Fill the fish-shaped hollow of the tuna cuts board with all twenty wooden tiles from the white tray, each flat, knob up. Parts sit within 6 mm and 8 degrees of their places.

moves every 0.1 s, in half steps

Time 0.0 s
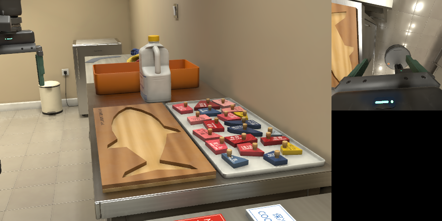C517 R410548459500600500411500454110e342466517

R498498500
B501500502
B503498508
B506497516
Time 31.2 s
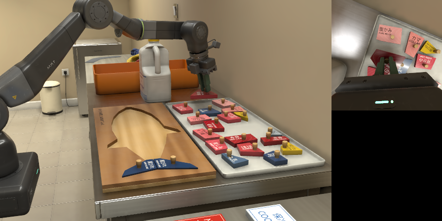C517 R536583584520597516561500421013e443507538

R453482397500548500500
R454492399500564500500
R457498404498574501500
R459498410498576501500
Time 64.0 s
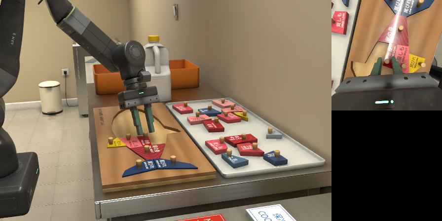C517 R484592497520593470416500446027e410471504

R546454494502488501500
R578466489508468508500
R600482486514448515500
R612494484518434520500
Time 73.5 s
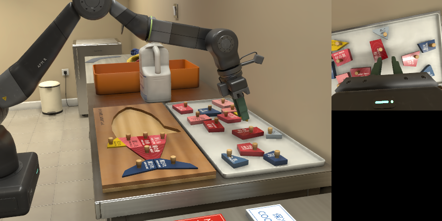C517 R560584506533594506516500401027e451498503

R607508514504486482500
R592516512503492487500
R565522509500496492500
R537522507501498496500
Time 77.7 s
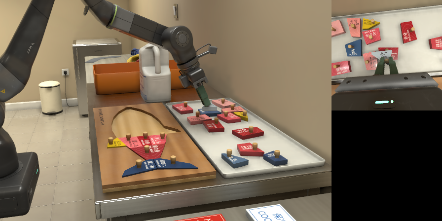C517 R529582534540591509522499403012e427481512

R388500555
R388500555
R388498553501498502500
R388498553
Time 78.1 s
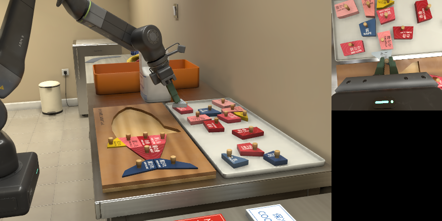C517 R505582546540591509523499403012e412474514

R390498554
R390500554
R388500555
R388500553
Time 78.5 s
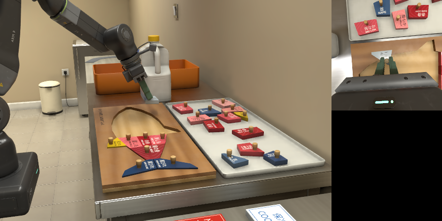C517 R481582558540591509523499403012e399469515

R392504552
R403516547
R420530540
R450538524
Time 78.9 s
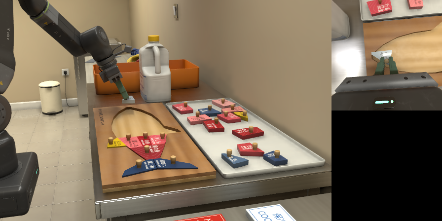C517 R460585569540591509523499403012e390468517

R481538507
R498524501
R499508498
R499500498500498500500
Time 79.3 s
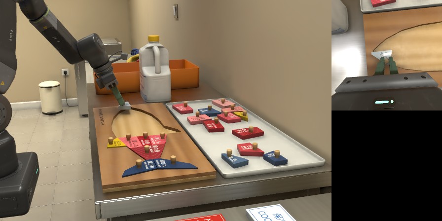C517 R458591570539592509523500403012e392470520

hold
hold
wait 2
R501498496
R501500496
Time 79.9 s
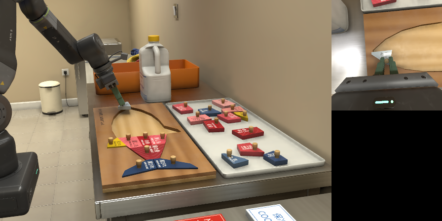C517 R458591570539592509524499403012e392470520

R501500496
hold
hold
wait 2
R501502498502502499500
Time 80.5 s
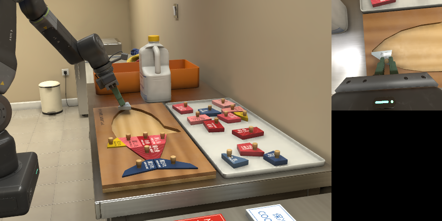C517 R458591570539591509524500403012e392470520

R501506498
R499508498
R500508500
R500510500
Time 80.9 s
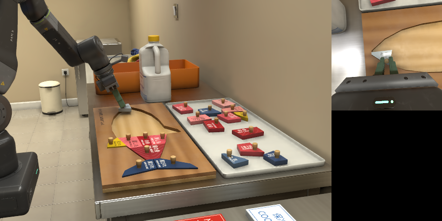C517 R458593570539591509523500403012e393470522

R498510499
R494508500
R494506502
R498504501
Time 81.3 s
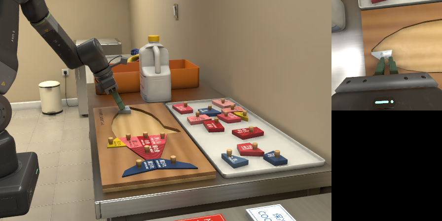C517 R458595570540591509523500403012e394471523

R498504499500500500515
hold
hold
hold
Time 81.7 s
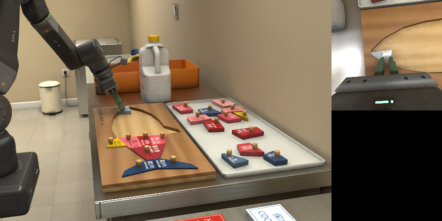C517 R458595570540591509523500403024e394471523

hold
hold
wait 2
R499480498
R503460495
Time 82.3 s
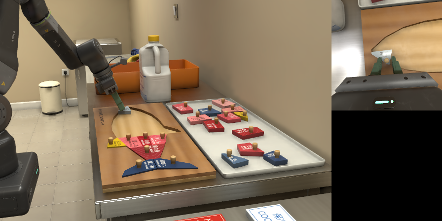C517 R458594570540591509523500403027e393470522

R518450474
R538452450
R559466426499500504500
R573484410498500507500
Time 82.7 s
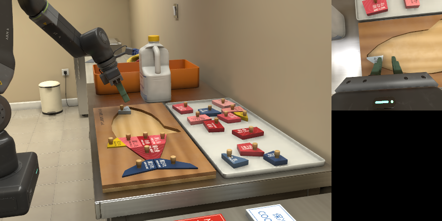C517 R465585561538592509523500403027e392467513

R579496402496502509500
R581500399495502512500
R581500399495500514500
R579500400495500514500
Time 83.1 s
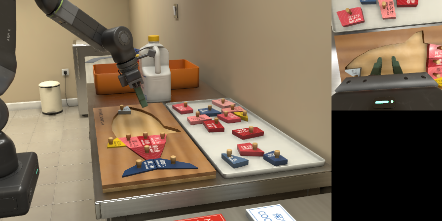C517 R482584540530595507523500403027e400468508

R579498400495502514500
R581500400495502514500
R581500400495500514500
R579500400495500514500
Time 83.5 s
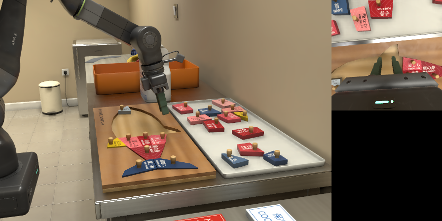C517 R500584518520598505523500403027e414472504

R577498401495502514500
R577498402497502513500
R579498402497500513500
R579500400495500514500
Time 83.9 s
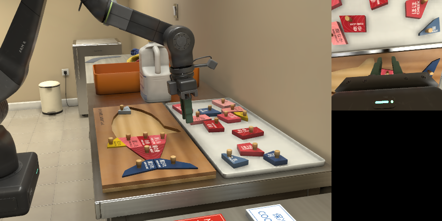C517 R517584497509600503522501402027e431481498

R577500401495502512500
R576500405496502509500
R571508410498500507500
R562520421
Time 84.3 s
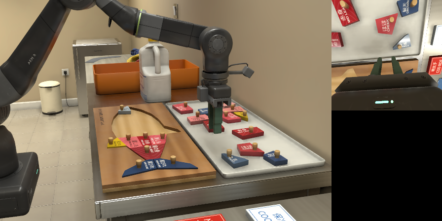C517 R534585476501600501521500402027e447494490

R541526445498500501500
R523526471
R509516489
hold
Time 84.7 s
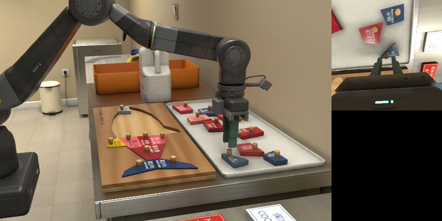C517 R541590468500600500522500402027e454501486

hold
R497498503500500500500
hold
R498502501
R499518502
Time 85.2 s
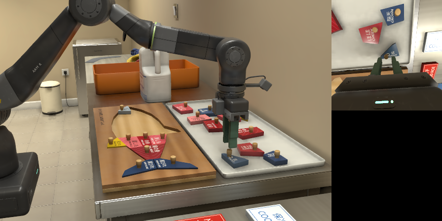C517 R540591468500600500522500402027e454501486

R497536505
R497536505
R497524503
R498510501
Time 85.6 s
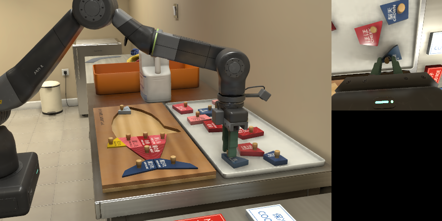C517 R540597469500600500522500402027e456503486

hold
R498498501
R498498501500500500473
hold
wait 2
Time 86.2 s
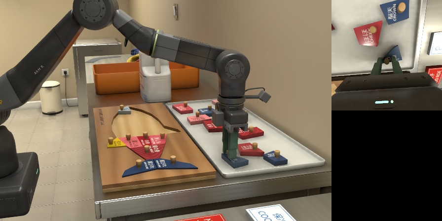C517 R540598469500600500522500402020e456504486

hold
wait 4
R497498503
hold
R497498503
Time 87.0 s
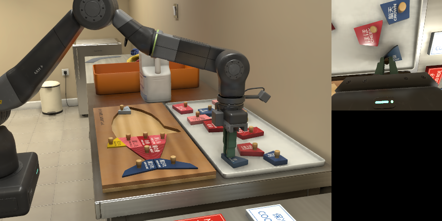C517 R540598469500600500522500402012e456503486

hold
hold
hold
R498480501
R497458503
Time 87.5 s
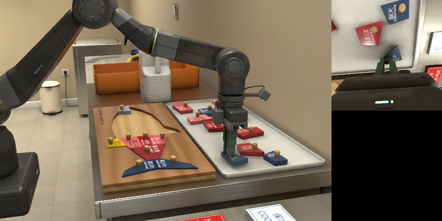C517 R540595469500600500522500402012e456503486

R487438514
R477432531
R458444559
R442466584
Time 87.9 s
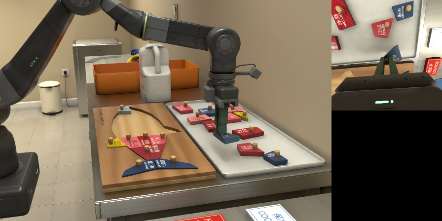C517 R534584478500600500522500402012e449495490

R433482597
R430494600501502502500
R430498600
R432498599
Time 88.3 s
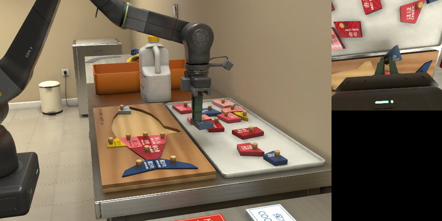C517 R519582500500600500521500402012e437485499

R429498598502502499500
R429498598
R430498600500502500500
R432498599
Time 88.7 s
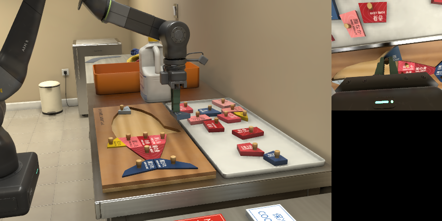C517 R504582521500600500519500402012e426479507

R431498597
R431498597502502501500
R431498597
R431498597500502500500
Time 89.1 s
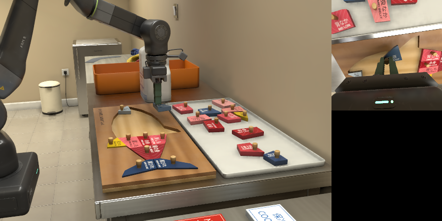C517 R490582543500600500518500402012e416476514

R429498598
R431500597
R431500597502502501500
R432504595
